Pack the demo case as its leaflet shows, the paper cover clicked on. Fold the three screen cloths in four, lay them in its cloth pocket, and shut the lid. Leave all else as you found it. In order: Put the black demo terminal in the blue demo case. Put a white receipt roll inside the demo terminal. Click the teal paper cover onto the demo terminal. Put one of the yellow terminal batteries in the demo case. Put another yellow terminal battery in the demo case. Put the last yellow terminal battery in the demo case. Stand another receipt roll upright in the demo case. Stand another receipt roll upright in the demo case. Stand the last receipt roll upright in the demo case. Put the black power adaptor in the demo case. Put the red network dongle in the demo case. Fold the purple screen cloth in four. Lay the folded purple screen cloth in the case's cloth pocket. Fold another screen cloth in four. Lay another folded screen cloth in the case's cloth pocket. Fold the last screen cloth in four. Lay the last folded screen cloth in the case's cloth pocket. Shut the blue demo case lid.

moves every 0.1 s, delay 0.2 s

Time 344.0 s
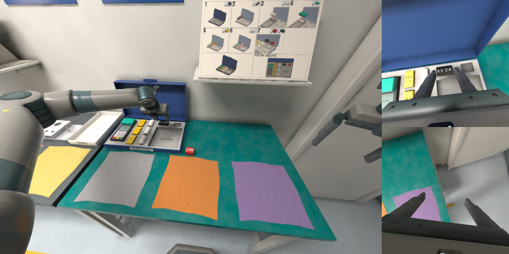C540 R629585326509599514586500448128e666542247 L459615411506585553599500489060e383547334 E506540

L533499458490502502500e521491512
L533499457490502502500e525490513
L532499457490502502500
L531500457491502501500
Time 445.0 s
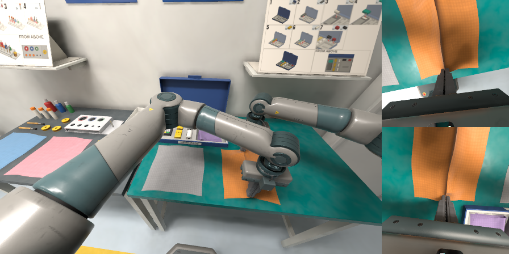C540 R566626363500600500402500518002e632554309 L557626308500600500598500482002e480553343 E506540

R487480499 L489480499
R487480500 L489481499500499500500
R486480500500499500500 L488481499
R486480500 L488480500500499500500
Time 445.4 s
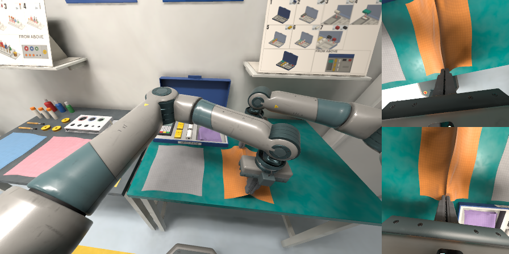C540 R562619363499600500401499517002e630550311 L553619308500600500599500483002e477549344 E506540

R486480500500498500500 L488480500500499500500
R485481500 L487482500500498500500
R484482500 L486483499
R483484500 L485484500
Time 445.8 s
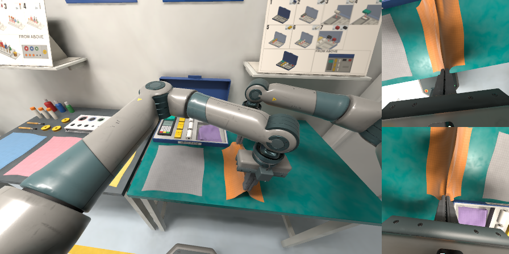C540 R557612363499600500401499515002e627547314 L549612308500600500599500485002e473544345 E506540

R482485500500499500500e487489509 L484485500500499501500
R480486500 L483486500
R480487501500498500500 L482487500500499500500
R479488501 L481488500500499500500
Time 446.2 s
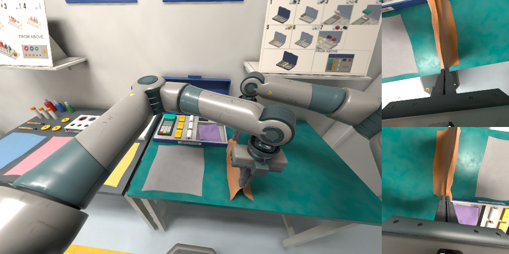C540 R551607363499600500401499514002e623543317 L544607308500600500599500486002e469541346 E506540

R479488500 L481489501
R478489500501499500500 L481489500500499500500
R479489500 L481489500500498500500
R479489501 L480489499
